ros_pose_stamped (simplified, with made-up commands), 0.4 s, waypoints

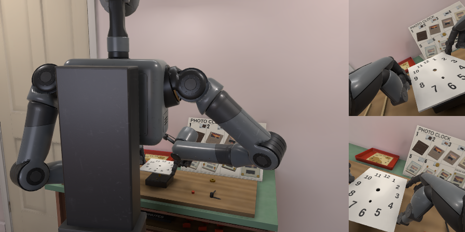R 384 -145 916, 8 34 -94, 95 -31 -4, 53, tips 14 -1 123, 28 93 125, 6 44 73, -13 40 65. L 417 22 918, 29 -28 -92, -94 11 -33, 0, tips 23 -44 81, 23 -47 124, 6 -44 75, -13 -40 66. Base. Camera -789 -277 1406, 97 12 -21, 13 -99 1
right_pose: {position: {x: 0.3843, y: -0.1445, z: 0.9160}, orientation: {x: -0.799, y: -0.574, z: -0.133, w: 0.119}}
right_gripper: {position: 0.0530}
right_thumb: {thumb_x: 0.0137, thumb_y: -0.0009, thumb_z: 0.1233}
right_index: {index_x: 0.0278, index_y: 0.0934, index_z: 0.1249}
right_middle: {middle_x: 0.0056, middle_y: 0.0438, middle_z: 0.0733}
right_ring: {ring_x: -0.0131, ring_y: 0.0402, ring_z: 0.0653}
left_pose: {position: {x: 0.4168, y: 0.0216, z: 0.9178}, orientation: {x: -0.633, y: 0.746, z: -0.205, w: 0.023}}
left_gripper: {position: 0.0000}
left_thumb: {thumb_x: 0.0234, thumb_y: -0.0437, thumb_z: 0.0806}
left_index: {index_x: 0.0234, index_y: -0.0466, index_z: 0.1236}
left_middle: {middle_x: 0.0056, middle_y: -0.0439, middle_z: 0.0748}
left_ring: {ring_x: -0.0131, ring_y: -0.0403, ring_z: 0.0665}
base: {forward: 0.0000, left: 0.0000, turn_left: 0.000}

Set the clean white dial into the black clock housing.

right_pose: {position: {x: 0.3847, y: -0.1404, z: 0.9153}, orientation: {x: -0.799, y: -0.574, z: -0.132, w: 0.121}}
right_gripper: {position: 0.0526}
right_thumb: {thumb_x: 0.0174, thumb_y: -0.0014, thumb_z: 0.1237}
right_index: {index_x: 0.0278, index_y: 0.0924, index_z: 0.1251}
right_middle: {middle_x: 0.0056, middle_y: 0.0438, middle_z: 0.0737}
right_ring: {ring_x: -0.0131, ring_y: 0.0402, ring_z: 0.0659}
left_pose: {position: {x: 0.4161, y: 0.0182, z: 0.9153}, orientation: {x: -0.631, y: 0.748, z: -0.207, w: 0.018}}
left_thumb: {thumb_x: 0.0235, thumb_y: -0.0440, thumb_z: 0.0809}
left_index: {index_x: 0.0237, index_y: -0.0469, index_z: 0.1238}
left_middle: {middle_x: 0.0056, middle_y: -0.0439, middle_z: 0.0747}
left_ring: {ring_x: -0.0130, ring_y: -0.0403, ring_z: 0.0664}
